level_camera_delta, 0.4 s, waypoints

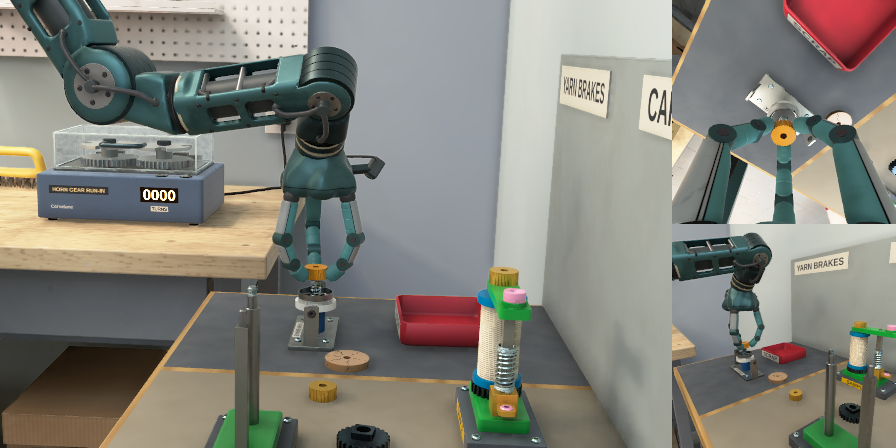R -17 275 1075, 0 100 0, 13 0 -99, 27, tips 0 -22 153, 19 11 153, -19 11 153. Camera 365, 1 20 98, 100 -3 0

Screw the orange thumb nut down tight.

R499500500500563500482t500514493i483491491m516491491
